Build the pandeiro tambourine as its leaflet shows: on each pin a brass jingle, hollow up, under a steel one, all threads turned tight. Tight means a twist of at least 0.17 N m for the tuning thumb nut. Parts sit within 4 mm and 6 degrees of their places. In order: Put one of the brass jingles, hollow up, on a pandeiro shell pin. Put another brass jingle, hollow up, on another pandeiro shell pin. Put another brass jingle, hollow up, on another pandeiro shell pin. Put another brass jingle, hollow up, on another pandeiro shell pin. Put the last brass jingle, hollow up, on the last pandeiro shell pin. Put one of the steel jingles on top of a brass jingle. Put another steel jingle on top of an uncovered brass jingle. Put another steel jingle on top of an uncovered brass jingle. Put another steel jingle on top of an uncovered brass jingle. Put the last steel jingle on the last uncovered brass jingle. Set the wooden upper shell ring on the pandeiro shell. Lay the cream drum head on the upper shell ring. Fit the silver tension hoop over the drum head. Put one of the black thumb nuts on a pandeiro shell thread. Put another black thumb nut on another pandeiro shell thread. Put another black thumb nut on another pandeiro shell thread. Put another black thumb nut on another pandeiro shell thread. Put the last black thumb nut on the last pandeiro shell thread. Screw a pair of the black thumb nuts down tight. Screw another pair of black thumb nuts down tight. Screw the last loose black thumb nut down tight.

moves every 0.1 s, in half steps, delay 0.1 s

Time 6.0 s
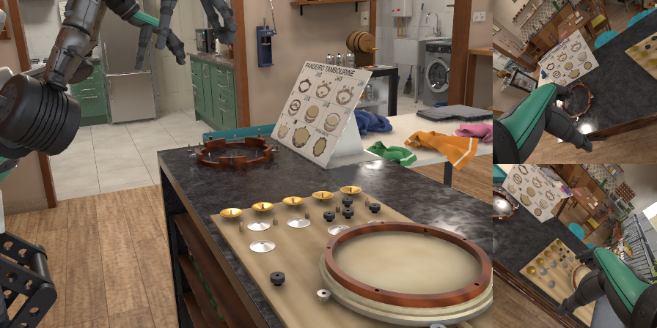C518 R478516462500600500589500546096t515488623i521606624m504606625r487607622l472604602e426536414 L444534564500600500412500453096t515512623i521394624m504394625r487393622l472396602e373534602

hold
hold
hold
L498496501
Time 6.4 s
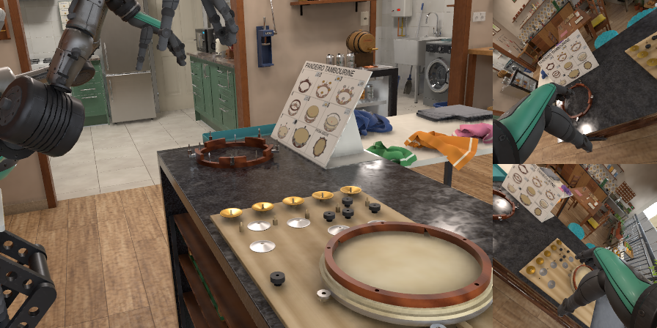C518 R479517462500600500589500546096t515488623i521606624m504606625r487607622l472604602e427537414 L445534564500600500412500453096t515512623i521394624m504394625r487393622l472396602e374535602

L496496507
L490492520504500499500e486488515
L484488537506502500500e469476529
L473484553509502498500e456472540
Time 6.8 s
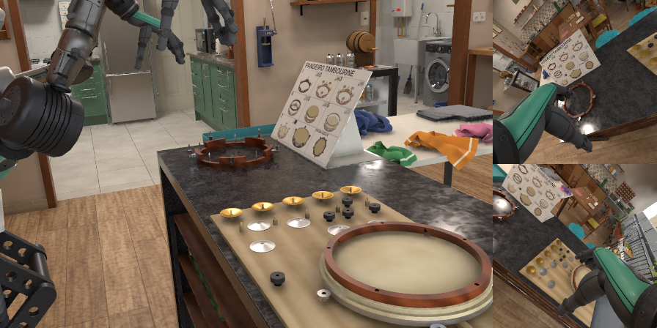C518 R479517462500600500589500546096t515488623i521606624m504606625r487607622l472604602e426537414 L443533567500600502411501453096t515512623i521394624m504394625r487393622l472396602e373535603

Re500502500 L461480566511500499500e439468547
L450482575511500499500e428466551
L442482581508500500500e410466554
L433488583506500502500e401468549
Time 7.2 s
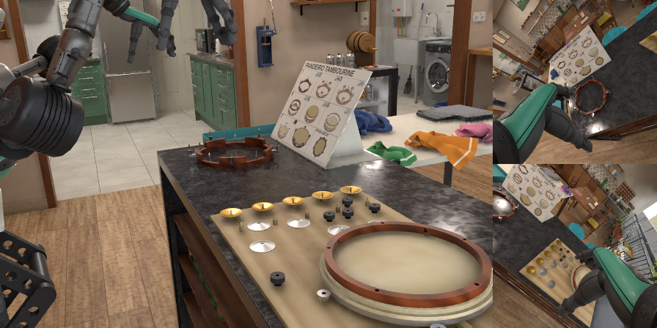C518 R479517462500600500589500546096t515488623i521606624m504606625r487607622l472604602e427537414 L435530582501600510411506454096t515512623i521394624m504394625r487393622l472396602e360528613

L426494581503498503500e392476545
L421500576499498504500e392486536
L421504567495500503500e394496529
L424508556491500502500e399504522
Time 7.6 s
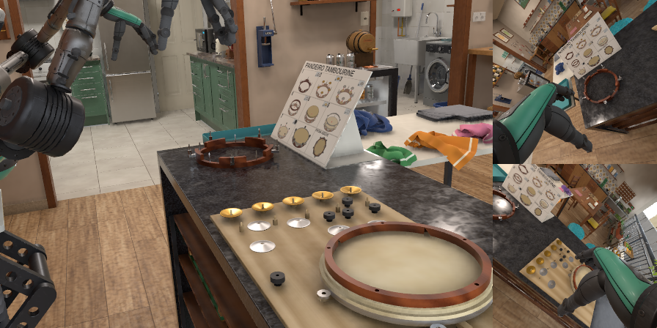C518 R479517462500600500589500546096t515488623i521606624m504606625r487607622l472604602e427537415 L418529599500599511412505454096t515512623i521394624m504394625r487393622l472396602e338523623

L432512543489500501500e409508514
L441514531489500501500e425512508
L452512522490500499500e439514504
L467510514492500500500e460512501
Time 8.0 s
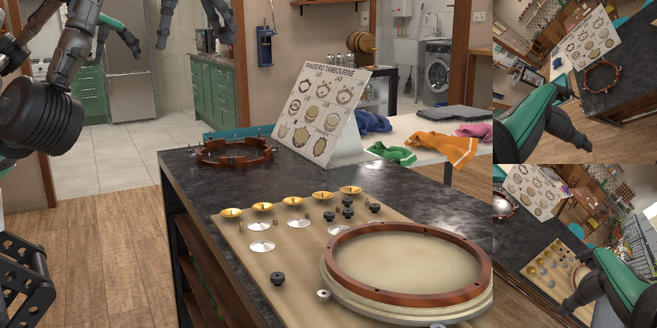C518 R478517462500600500589500546096t515488623i521606624m504606625r487607622l472604602e427537414 L404532608500600503411501454096t515512623i521394624m504394625r487393622l472396602e317525627

L481504507496500501500e475508501
hold
hold
L500500500
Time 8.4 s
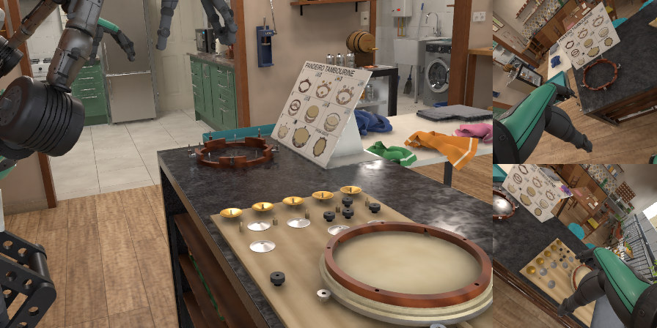C518 R479517462500600500589500546096t515488623i521606624m504606625r487607622l472604602e427537415 L401533609500600500411500454096t515512623i521394624m504394625r487393622l472396602e311527627

hold
hold
B502496498
B507489495
B513481490
